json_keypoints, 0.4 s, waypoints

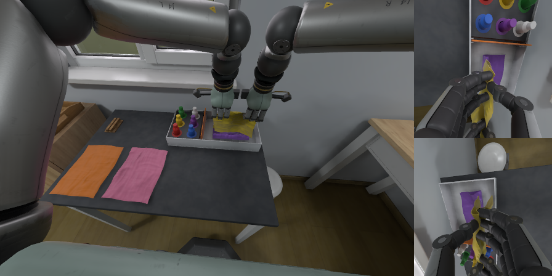R 584 -128 204, 23 0 -97, -97 1 -23, 0, tips 0 -16 142, 23 1 142, 0 0 146, -23 -8 142. L 586 -8 201, 23 1 -97, 97 -1 23, 0, tips 0 16 142, 23 7 142, 0 0 146, -23 8 142. Base. Head 5 48. Camera 134 6 568, 66 6 -75, 9 -100 0
{"right": {"points": [556.4, -127.1, 320.6, 593.3, -127.6, 206.0, 573.8, -127.5, 201.5], "thumb": [0.0, -16.1, 142.4], "index": [23.0, 0.6, 142.3], "middle": [0.0, 0.2, 146.2], "ring": [-23.0, -8.1, 142.2]}, "left": {"points": [559.1, -8.6, 318.3, 596.0, -8.0, 203.7, 576.5, -7.8, 199.1], "thumb": [0.0, 15.9, 142.5], "index": [23.0, 7.2, 141.7], "middle": [0.0, -0.2, 146.1], "ring": [-23.0, 8.0, 142.4]}, "base": [0.0, 0.0, 0.000], "head": [0.086, 0.838]}

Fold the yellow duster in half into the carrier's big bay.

{"right": {"points": [562.0, -128.7, 320.5, 599.4, -129.1, 206.1, 579.9, -128.9, 201.5], "thumb": [0.0, -3.7, 136.9], "index": [23.0, 0.8, 142.3], "middle": [0.0, -9.9, 141.2], "ring": [-23.0, -10.0, 141.1]}, "left": {"points": [564.9, -8.0, 318.2, 602.0, -7.5, 203.7, 582.5, -7.3, 199.1], "thumb": [0.0, 3.7, 137.4], "index": [23.0, 6.8, 141.5], "middle": [0.0, 10.0, 141.7], "ring": [-23.0, 10.0, 141.5]}, "base": [0.1, 0.9, 0.000], "head": [0.081, 0.837]}
